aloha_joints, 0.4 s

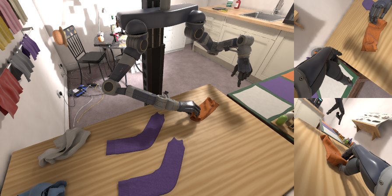R joints 65 48 -109 96 107 -23 -68, 446 -16 804, 24 49 -84, 36 76 54, 12, tips 16 36 123, 21 62 125, 4 64 125, -13 61 122, -28 62 110. L joints 85 57 -69 110 75 -83 -18, 424 319 924, 0 0 -100, -85 52 0, 70, tips 15 12 123, 15 -103 125, 6 -43 74, -10 -40 66, -22 -39 60. Torso joints 530. Base. Camera 836 -507 1449, -67 31 -67, 44 90 -3
[1.490, 0.994, -1.196, 1.920, 1.302, -1.449, -0.315, 0.73, 0.015, 0.012, 0.123, 0.015, -0.103, 0.125, 0.006, -0.043, 0.074, -0.010, -0.040, 0.066, -0.022, -0.039, 0.060, 1.129, 0.840, -1.909, 1.680, 1.871, -0.400, -1.179, 0.13, 0.016, 0.036, 0.123, 0.021, 0.062, 0.125, 0.004, 0.064, 0.125, -0.013, 0.061, 0.122, -0.028, 0.062, 0.110, 0.530, 0.000, 0.000, 0.000]

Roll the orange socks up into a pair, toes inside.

[1.490, 0.995, -1.196, 1.920, 1.302, -1.449, -0.315, 0.73, 0.015, 0.012, 0.123, 0.015, -0.106, 0.124, 0.006, -0.043, 0.074, -0.010, -0.040, 0.066, -0.021, -0.039, 0.060, 1.135, 0.872, -1.914, 1.691, 1.864, -0.405, -1.147, 0.00, 0.016, 0.043, 0.121, 0.021, 0.056, 0.123, 0.004, 0.061, 0.124, -0.012, 0.058, 0.122, -0.028, 0.060, 0.110, 0.530, 0.000, 0.000, 0.000]
